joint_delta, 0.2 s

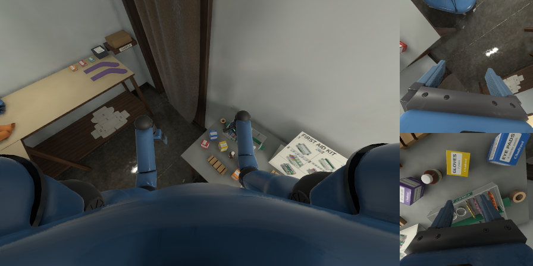R joints 4 10 86 0 -96 56, 499 -247 117, 0 0 -100, 87 50 0, 62. L joints 5 0 112 0 -110 -5, 435 247 196, 4 1 -100, 0 100 1, 94. Torso joints 831. Base. Camera 95 -2 938, 47 -1 -88, -3 -100 0

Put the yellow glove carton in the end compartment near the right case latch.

R438455560501484672510 L500500500500500500500 B500500500
